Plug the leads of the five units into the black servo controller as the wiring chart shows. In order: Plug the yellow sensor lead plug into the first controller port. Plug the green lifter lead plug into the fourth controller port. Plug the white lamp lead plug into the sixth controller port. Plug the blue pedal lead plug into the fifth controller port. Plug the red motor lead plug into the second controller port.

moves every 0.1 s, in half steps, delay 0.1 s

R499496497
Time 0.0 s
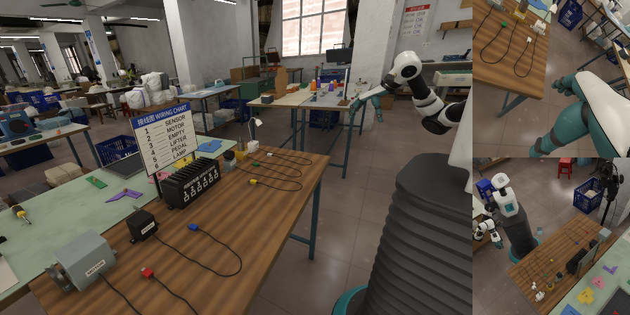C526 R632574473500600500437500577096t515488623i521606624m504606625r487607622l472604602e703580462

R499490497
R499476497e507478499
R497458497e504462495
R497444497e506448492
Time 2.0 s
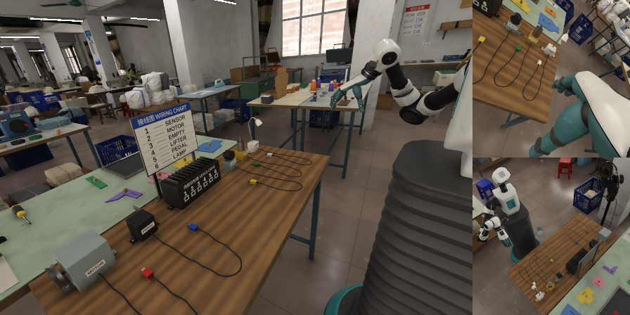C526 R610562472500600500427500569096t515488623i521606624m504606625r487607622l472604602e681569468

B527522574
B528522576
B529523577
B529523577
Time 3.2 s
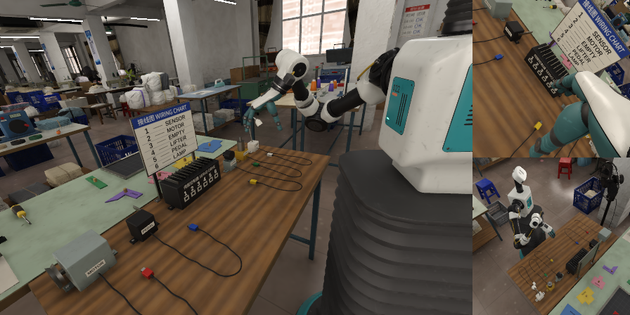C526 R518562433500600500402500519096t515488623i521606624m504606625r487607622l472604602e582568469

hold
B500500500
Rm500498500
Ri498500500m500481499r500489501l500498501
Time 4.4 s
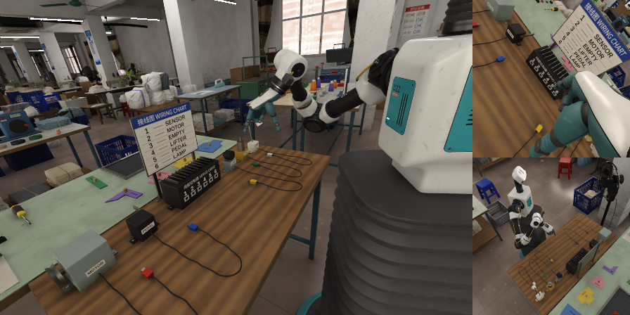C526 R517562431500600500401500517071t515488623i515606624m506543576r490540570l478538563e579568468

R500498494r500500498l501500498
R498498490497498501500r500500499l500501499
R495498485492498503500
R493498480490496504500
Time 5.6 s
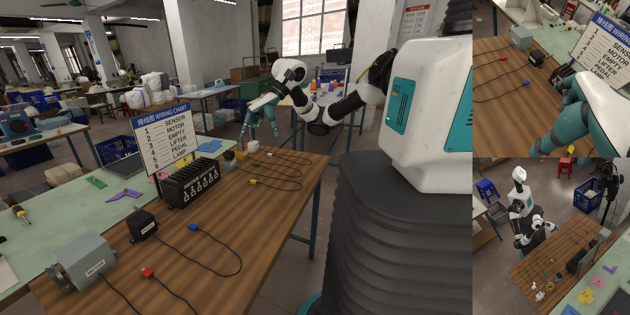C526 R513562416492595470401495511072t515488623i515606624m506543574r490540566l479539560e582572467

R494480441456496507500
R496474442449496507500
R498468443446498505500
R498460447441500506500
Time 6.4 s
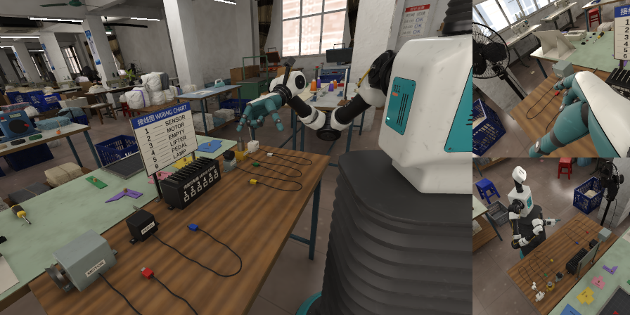C526 R512548395488549414401498512072t515488623i515606624m506543574r490540566l479539560e591578465

R493432495422510495500
R490430513419512492500
R487432531415514490500
R482438547412514487500
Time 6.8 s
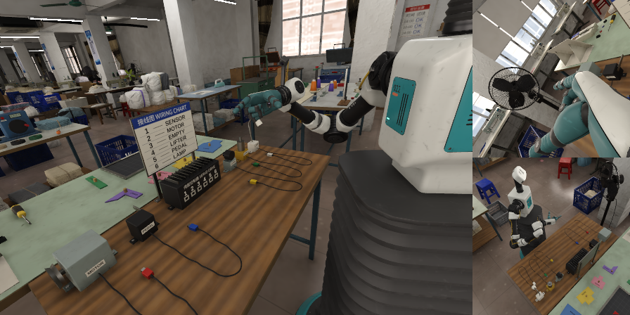C526 R510533395483499401402510517072t515488623i515606624m506543574r490540566l479539560e597581463

R481444566407516484500
R479452585402518480500
R479466602395516475500
R481482618383510468500
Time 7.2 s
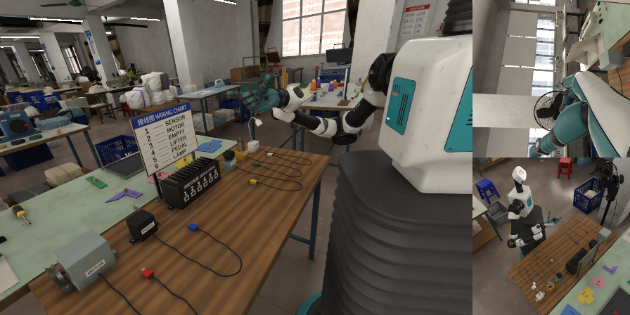C526 R506522407471451418406530515072t515488623i515606624m506543574r490540566l479539560e605583462

R484500621374504464500
R488514610375496462500
R492522592378488466500
R489528578383482468500
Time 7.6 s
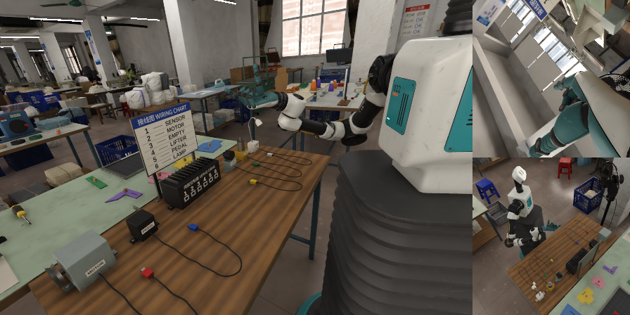C526 R502520436449415483418553477072t515488623i515606624m506543574r490540566l479539560e613584460

R485532565390480473500
R480536557400484475500
R477542553406488476500
R474550552411492473500e499498502
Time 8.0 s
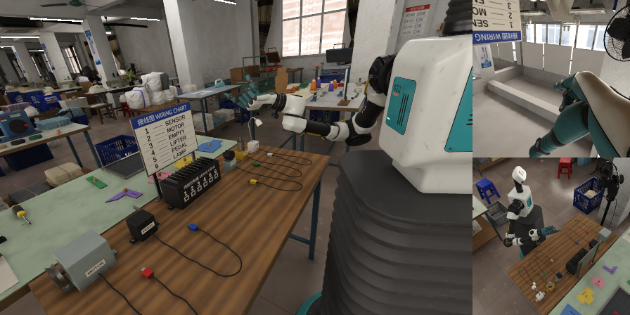C526 R498528451433434533433535434072t515488623i515606624m506543574r490540566l479539560e617584459

R471558553418498472500
R472566551424502470500
R473576549431506469500
R474582546436510466500
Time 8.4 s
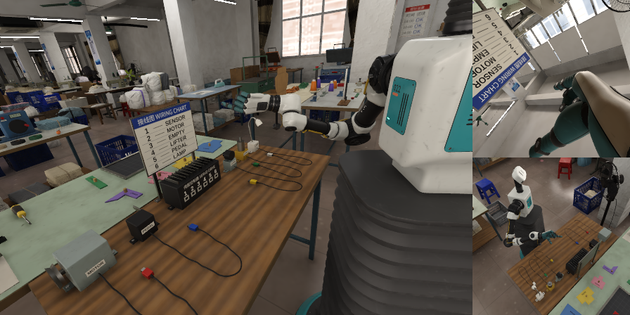C526 R493542463423474558439507421072t515488623i515606624m506543574r490540566l479539560e616584460

R478586541442512462500
R484588532447510460500
R491590527452510460500
R497586518457510462500
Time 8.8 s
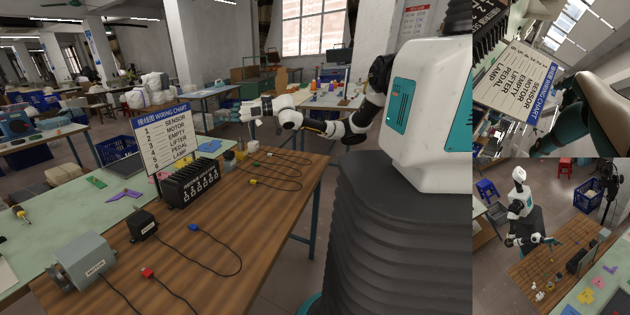C526 R489561472426518565433494426072t515488623i515606624m506543574r490540566l479539560e613583461

R503580508462508462500
R508574501464506463500
R510568496467504464500
R512562492471502466500
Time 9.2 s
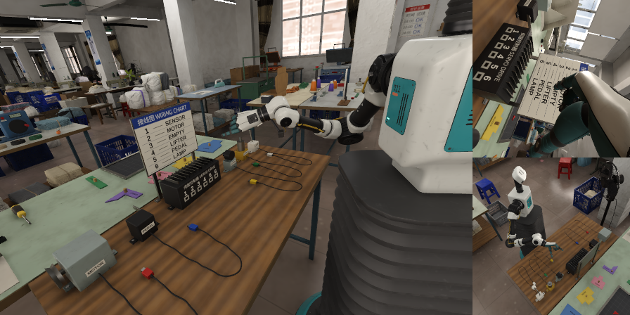C526 R491579474438551560428493431072t515488623i515606624m506543574r490540566l479539560e611583461

R514554487474500469500
R517546485476500470500
R518538484479500474500
R515530485482500477500
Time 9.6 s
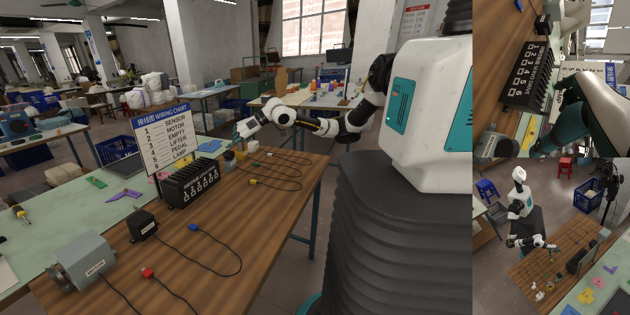C526 R494591471452572549426497433072t515488623i515606624m506543574r490540566l479539560e608582462

R515526485484498480500
R513520486487498484500
R512514488490498487500
R509510489491500490500
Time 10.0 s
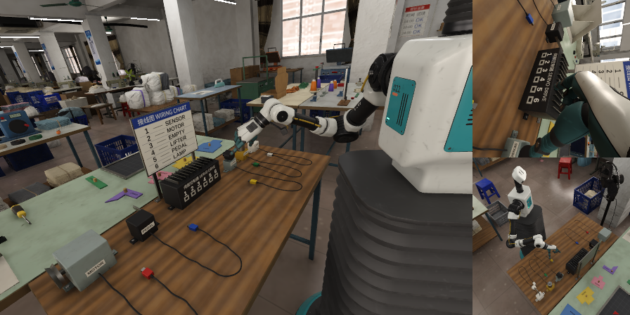C526 R497597469461582541427499432072t515488623i515606624m506543574r490540566l479539560e607581463

R506506492494500493500
hold
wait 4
R500494496
hold
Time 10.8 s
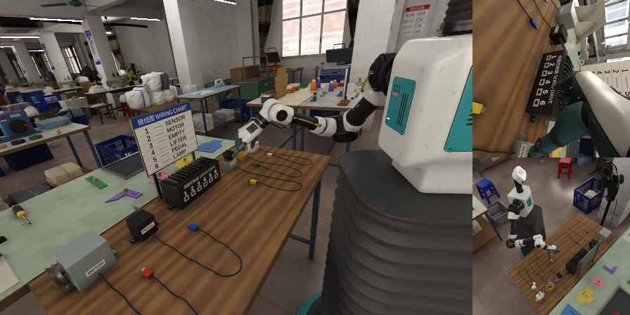C526 R499598468465585538427500432072t515488623i515606624m506543574r490540566l479539560e607581463

hold
hold
R506512496502494501500t500509502i500491502
R514530493503490503500t500512502i500489502
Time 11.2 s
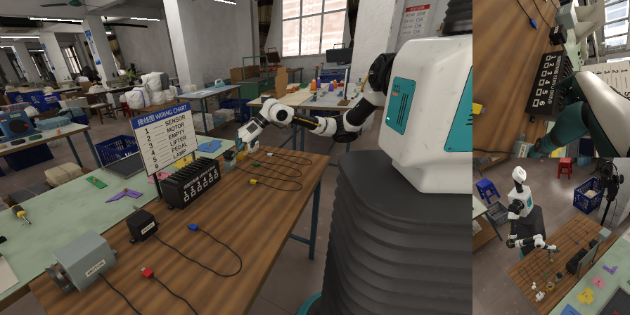C526 R499598467464585538427500432071t515488623i515605624m506543574r490540566l479539560e606581463

R525556491504482506500t500513501i500486501
R533572488504478506500t500510500i500489500
R538584488506474507500t500509499i500490499
R538586488506474507500t500508500i500497500
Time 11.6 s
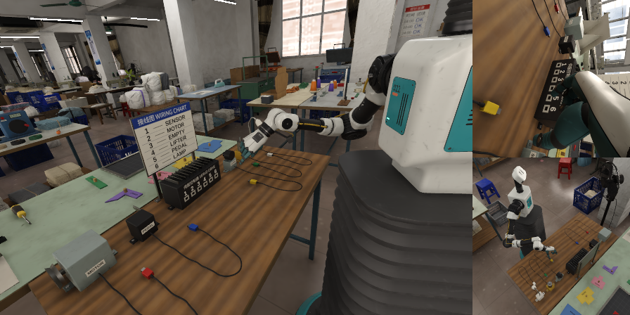C526 R503609466457583536436499423046t515504625i515587626m506543574r490540566l479539560e615579464

R537586490506474507500t500503500i500496500
R533578488506476507500i500498500
R525560491504482506500t500509499i500488499m500500499r500501499l500500499
R517540492503488503500t500502500i500499500m500500501r500501500l500499500
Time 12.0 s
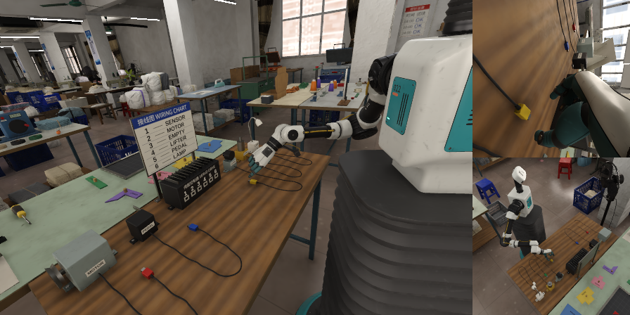C526 R510626464447579531449500414038t515509625i515582625m506543574r490540566l479539560e624579463

R509518495t500511499i500490499m500500499r500500499l500500499
R502506496500496500500t500497500i500505500m500500501r500500501l500500501
hold
hold
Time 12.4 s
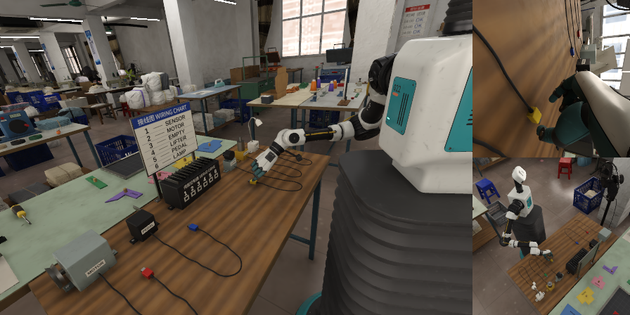C526 R512630463445578529453500412030t515515624i515578625m506543574r490540566l479539559e626580462

hold
R495514502t500513500i500488500
R489532506
R487540505t500512500i500488500
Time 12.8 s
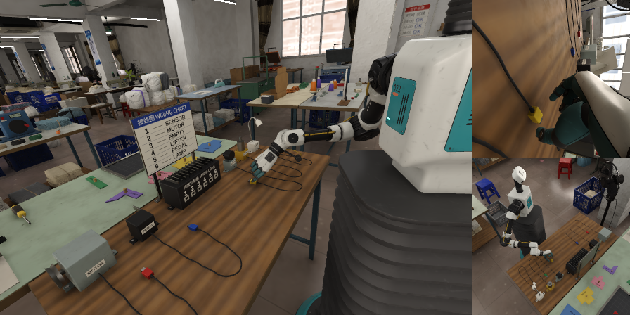C526 R511632464445578529454500411026t515518625i515575625m506543575r490540566l478539560e625580461

R490532502t500510500i500489500
R496518500t499510500i500489500
R498506499t500502500i500499500
Rt501505498i501494498m500500499r500500499l500500499
